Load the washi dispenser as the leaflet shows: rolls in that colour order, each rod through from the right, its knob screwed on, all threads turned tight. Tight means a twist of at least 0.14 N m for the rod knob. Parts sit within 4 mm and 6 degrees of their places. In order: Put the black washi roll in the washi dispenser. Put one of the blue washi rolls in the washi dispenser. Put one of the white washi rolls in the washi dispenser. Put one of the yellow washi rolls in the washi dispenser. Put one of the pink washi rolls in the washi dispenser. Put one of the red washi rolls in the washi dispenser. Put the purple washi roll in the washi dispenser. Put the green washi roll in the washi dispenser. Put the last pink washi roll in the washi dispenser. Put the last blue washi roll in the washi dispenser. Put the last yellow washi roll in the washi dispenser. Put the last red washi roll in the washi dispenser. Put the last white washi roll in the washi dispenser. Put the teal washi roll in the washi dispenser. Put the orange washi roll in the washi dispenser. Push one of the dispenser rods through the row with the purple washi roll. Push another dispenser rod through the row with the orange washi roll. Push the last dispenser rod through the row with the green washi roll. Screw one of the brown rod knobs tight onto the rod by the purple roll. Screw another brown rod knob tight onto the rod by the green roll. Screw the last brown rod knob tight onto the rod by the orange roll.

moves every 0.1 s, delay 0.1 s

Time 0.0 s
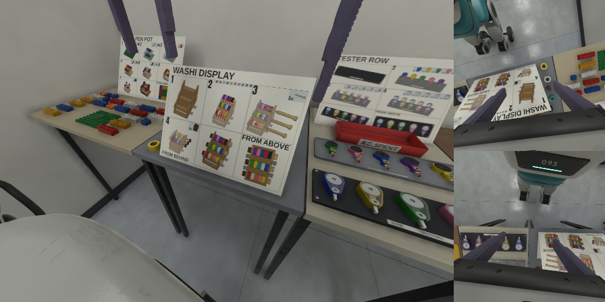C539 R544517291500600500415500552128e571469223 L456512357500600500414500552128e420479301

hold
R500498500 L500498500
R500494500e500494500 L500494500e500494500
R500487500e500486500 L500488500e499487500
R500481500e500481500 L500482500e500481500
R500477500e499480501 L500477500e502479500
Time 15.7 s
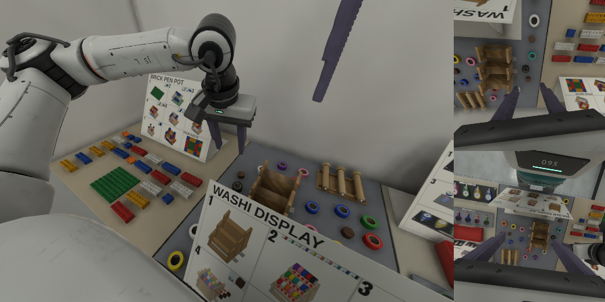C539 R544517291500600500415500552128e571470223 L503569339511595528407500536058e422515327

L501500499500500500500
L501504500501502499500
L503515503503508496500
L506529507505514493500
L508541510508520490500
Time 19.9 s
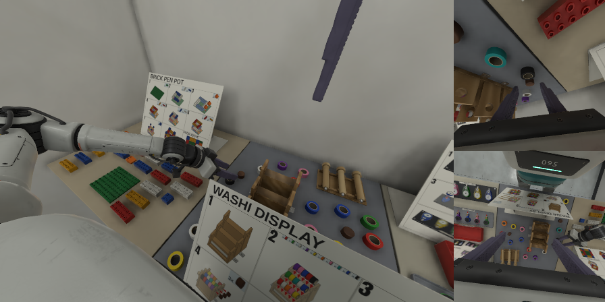C539 R544517291500600500415500552128e571470223 L505613358563571533453501588058e395540316

hold
hold
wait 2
L500501499
hold
hold
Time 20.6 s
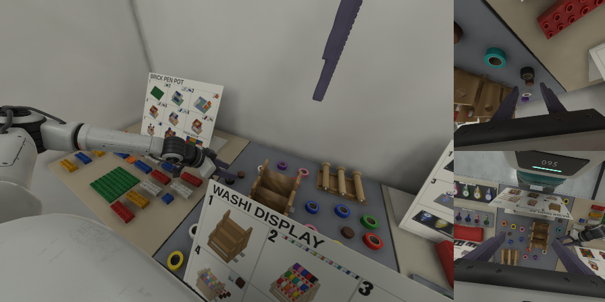C539 R544517291500600500415500552128e571470223 L505614358562571533453500588058e395540316

hold
L498514499501501500500
L497526498
L498527498
L500520499
L500511500
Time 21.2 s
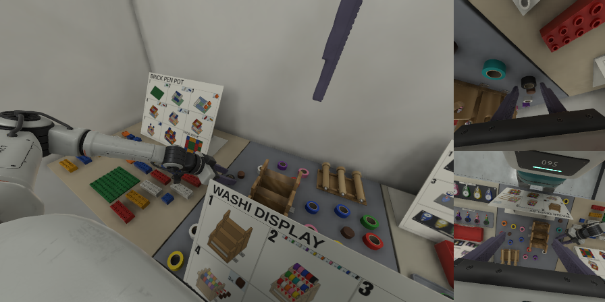C539 R544517291500600500415500552128e571470223 L504622357563570533454500589058e396542317

hold
hold
L500499500500500500480
hold
L500500500
hold
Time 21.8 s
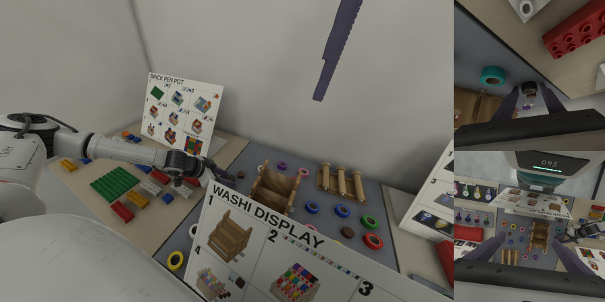C539 R544517291500600500415500552128e571470223 L504625357563570533454500589058e397544318

hold
hold
hold
L500500500500500500496
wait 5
L500499501
hold
hold
hold
L501487499499499500500
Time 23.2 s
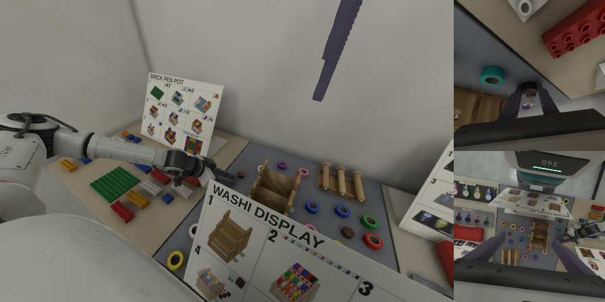C539 R544517291500600500415500552128e571470223 L504625357563570533454500589041e397543318

L503472498496497499500
L511463496487491498500
L520459492479486496500
L526458489473482495500
L527460488471480495500e520483514
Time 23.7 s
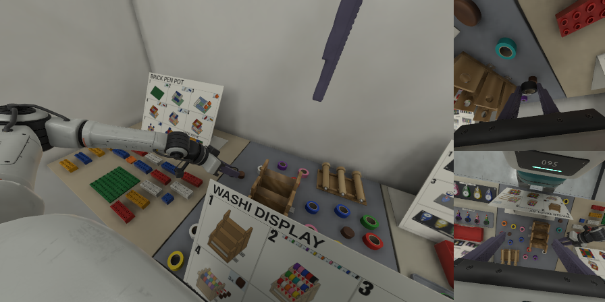C539 R544517291500600500415500552128e571470223 L509610356561574528443517580041e398539319

L528463488470480495500e524483515
L528465489470479495500e522485513
L528471488470479496500
L528477488470479497500
L528483489471478498500
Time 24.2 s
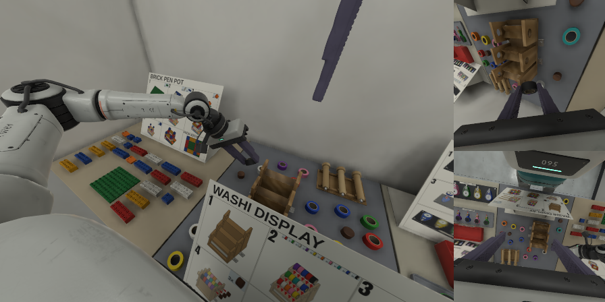C539 R544517291500600500415500552128e571470223 L524590349560580508423555531041e411531326

L528487489471478500500
L528492488471479501500
L528497488471479501500
L527500489471478502500e527499507
L527503489470479503500e527501506
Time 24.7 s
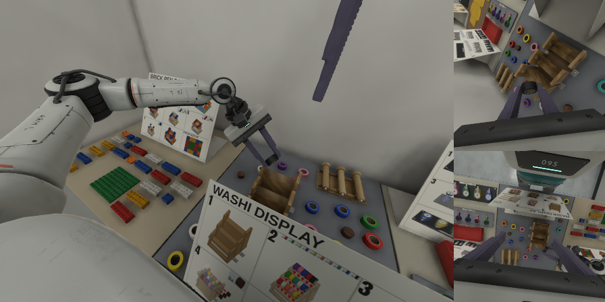C539 R544517291500600500415500552128e571470223 L539584342560579488423553465041e426528332

L528505490471479503500
L526508490472480504500
L521506492477484503500
L516504494483488502500
L508502497491493501500
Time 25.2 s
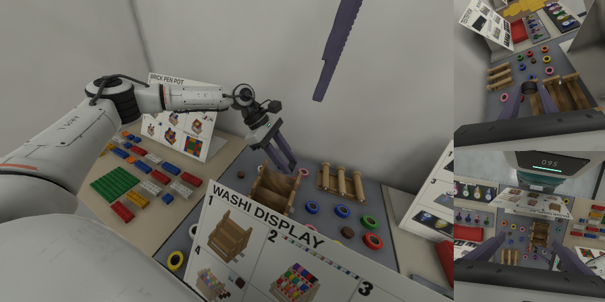C539 R544517291500600500415500552128e571469223 L553587336562572469442516420041e440531334

hold
L500500500
hold
hold
L501500500
L502502500501500501500
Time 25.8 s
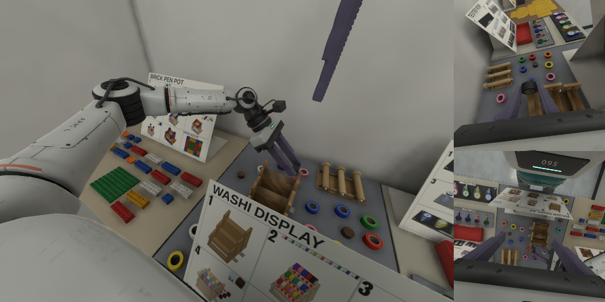C539 R544517291500600500415500552128e571470223 L556587336563570468447509416041e442532334

L502510500
L501518500
L501523500
L501522500
L501518499
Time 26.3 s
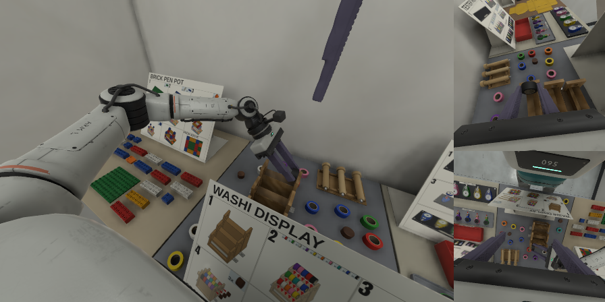C539 R544517291500600500415500552128e571470223 L556595336562571468447509416041e443535335

L501514499500500500510
L500507500500500500509
L500502500
hold
hold
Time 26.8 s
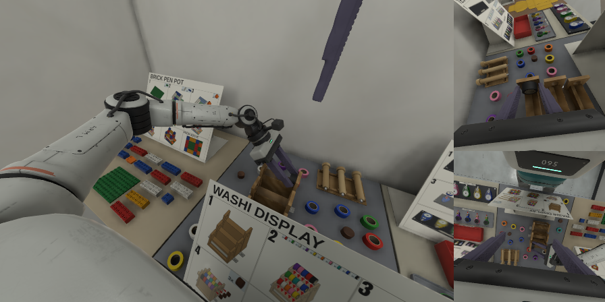C539 R544517291500600500415500552128e571470223 L557600335563571468447509416050e444539335

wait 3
L497487501
L495473501502501499508
L501468499510506498500e498477499
L510470496519513498500
L519479493525518497500
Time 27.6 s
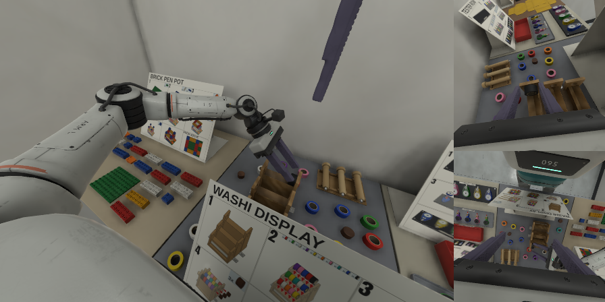C539 R544517291500600500415500552128e571470223 L556591335563572470444515419050e442533334

L525488492529521496500
L527492492530521496500
L527494492531521496500
L527500492530522497500
L527505492530522498500
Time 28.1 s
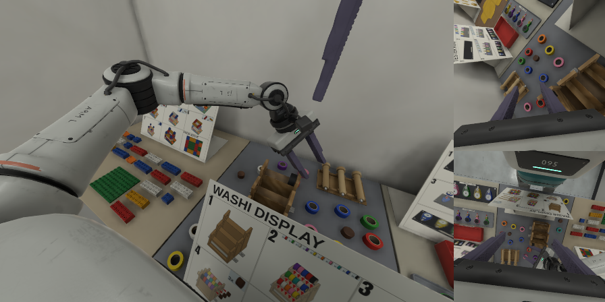C539 R544517291500600500415500552128e571470223 L569583331560579488423553464058e454523333

L527511492530522500500e529489492
L528516492530522501500e533488489
L528521492530522502500e535494488
L527524493530521503500
L527528493530521503500
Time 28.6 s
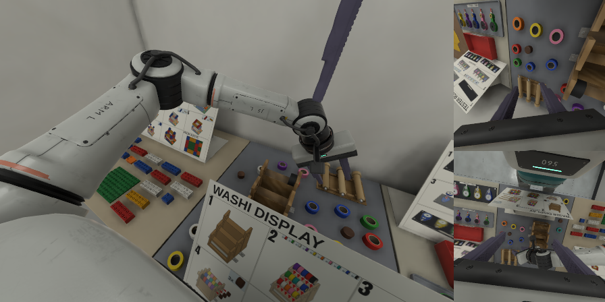C539 R544517291500600500415500552128e571470223 L584591327560580509422554532058e471519328

L527531492530521504500
L527534492530521505500
L526534493529520505500
L521528494524516504500
L515521495517511503500
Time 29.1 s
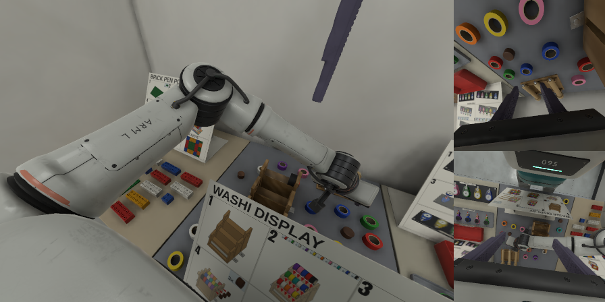C539 R544517291500600500415500552128e571470223 L599608322561574528444515581058e492524317

L508511498509505501500e510513494
L502504499503502500500
hold
hold
L499515500e500518503
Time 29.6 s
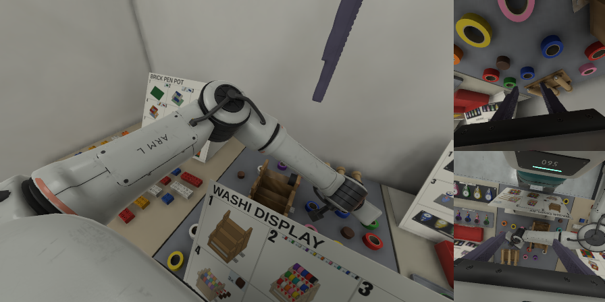C539 R544517291500600500415500552128e571470223 L603613320563570533453500588058e497528313

L498528499500499501500e500529503
L499528499
L500520500
L499512500
hold
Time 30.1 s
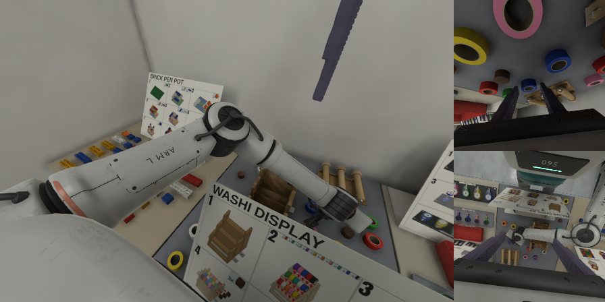C539 R544517291500600500415500552128e571470223 L603624320562571534453499588058e498538314

hold
L500500499499500500480
hold
hold
hold
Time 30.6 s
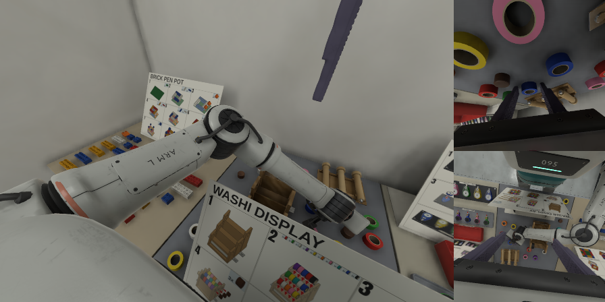C539 R544517291500600500415500552128e571470223 L602625320562571533453500588058e498539314

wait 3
L500500500500500500496
hold
hold
L499486500499499500500
L496472501497497499500
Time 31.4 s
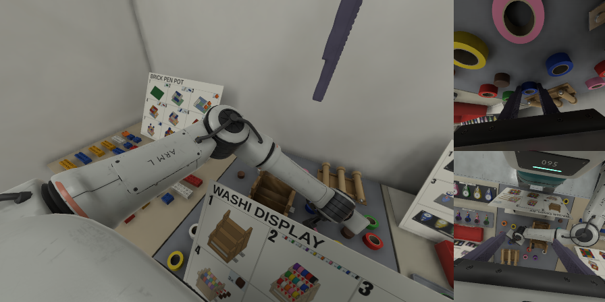C539 R544517291500600500415500552128e571470223 L602625320562571533452500588041e498539314

L487461501488492498500
L479456500479486496500
L473455500473482495500
L470457500471480495500
L470459499470479495500
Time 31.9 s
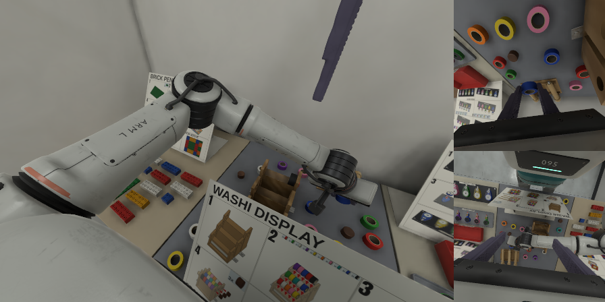C539 R544517291500600500415500552128e571470223 L592602320560576523435531569041e486526322

L469463499469479495500
L469470500469478496500
L469478500470478498500
L470486499470478499500
L469492499469478500500e466505507
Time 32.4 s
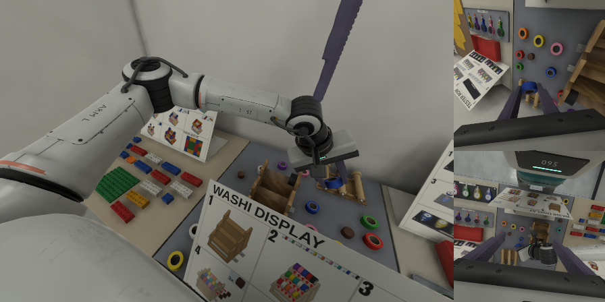C539 R544517291500600500415500552128e571470223 L576585320560580503421560512041e463522331

L469499500469478501500
L469503500469479502500
L469509499470479503500
L470513499470479504500
L471515500470479504500
